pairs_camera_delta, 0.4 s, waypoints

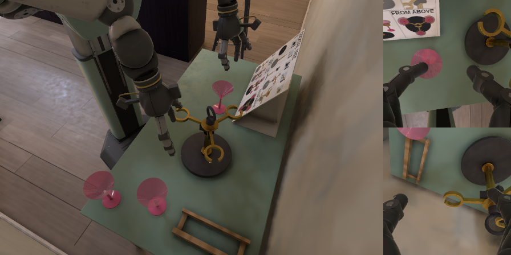R -53 12 572, 26 72 65, -3 -66 75, 105, tips 0 -63 145, 23 103 129, 0 60 146, -23 99 133. L 136 -227 740, 18 75 63, -56 61 -57, 50, tips 0 35 145, 23 -99 132, 0 -33 146, -23 -102 129. Base. Camera 761, 1 -60 -80

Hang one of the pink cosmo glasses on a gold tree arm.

R: position x=-23 y=+32 z=+9 rotation rx=-9.0 ry=-24.0 rz=-20.0 grip=+1 thumb thumb_x=+0 thumb_y=+0 thumb_z=+0 index index_x=+0 index_y=+0 index_z=+0 middle middle_x=+0 middle_y=+0 middle_z=+0 ring ring_x=+0 ring_y=+4 ring_z=-4 | L: position x=+0 y=+0 z=+1 rotation rx=+0.1 ry=+0.0 rz=+0.0 grip=-1 thumb thumb_x=+0 thumb_y=+0 thumb_z=+0 index index_x=+0 index_y=-4 index_z=-4 middle middle_x=+0 middle_y=+0 middle_z=+0 ring ring_x=+0 ring_y=+1 ring_z=+1 | base forward=+0 left=+0 turn_left=+0.0
